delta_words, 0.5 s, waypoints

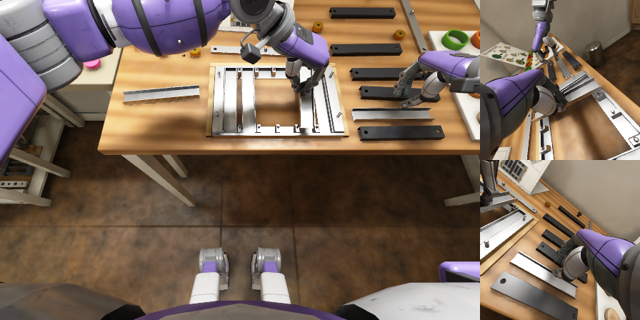R 352 384 293, 0 100 0, -2 0 100, 12, tips 15 34 124, 24 60 125, 6 60 125, -10 40 66. L 131 382 318, 9 100 0, -100 9 0, 0, tips 14 -42 124, 24 -52 125, 5 -53 125, -10 -43 56. Base. Head 0 69. Camera 436, 0 93 36, 100 0 0

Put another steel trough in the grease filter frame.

R left 1 down 10 away 1 tipaway 0 close 1t500500500i500500500m500499500r500500500 L down 1 away 1 ccw 2t507463479i493522488m499518489r500501500 B499500500 E500498
